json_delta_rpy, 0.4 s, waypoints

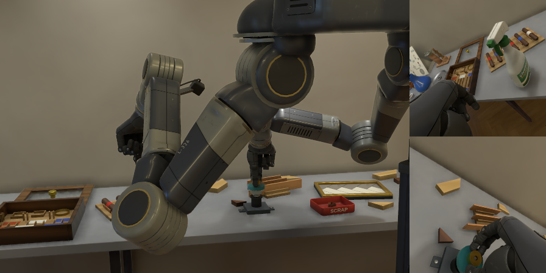R 509 -141 92, 0 0 -100, 69 -72 0, 21, tips 16 28 125, 24 64 126, 6 64 125, -10 43 56, -22 42 50. L 428 260 224, 0 0 -100, -100 0 0, 31, tips 15 -15 124, 15 -78 125, 7 -44 74, -10 -40 66, -21 -39 60. Base. Camera -469 762 487, 79 -58 -20, -60 -80 -3

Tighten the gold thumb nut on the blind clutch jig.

{"right": {"position": {"x": -0.7, "y": 0.0, "z": -0.6}, "rotation": {"roll": -0.1, "pitch": 0.2, "yaw": 44.1}, "grip": 0.30, "thumb": {"thumb_x": -0.6, "thumb_y": -3.6, "thumb_z": 0.0}, "index": {"index_x": -0.3, "index_y": 3.1, "index_z": 0.0}, "middle": {"middle_x": 0.0, "middle_y": 3.2, "middle_z": 0.1}, "ring": {"ring_x": -0.4, "ring_y": -0.5, "ring_z": -0.2}, "little": {"little_x": 0.7, "little_y": -0.8, "little_z": 0.8}}, "left": {"position": {"x": -0.1, "y": 0.0, "z": 0.1}, "rotation": {"roll": 0.1, "pitch": -0.2, "yaw": 0.0}, "grip": 0.33, "thumb": {"thumb_x": 0.1, "thumb_y": 0.6, "thumb_z": 0.1}, "index": {"index_x": 0.0, "index_y": -0.2, "index_z": -0.1}, "middle": {"middle_x": 0.0, "middle_y": 0.0, "middle_z": 0.1}, "ring": {"ring_x": 0.0, "ring_y": 0.0, "ring_z": 0.1}, "little": {"little_x": 0.2, "little_y": -0.1, "little_z": -0.3}}, "base": {"forward": -0.1, "left": 0.3, "turn_left": 0.0}}
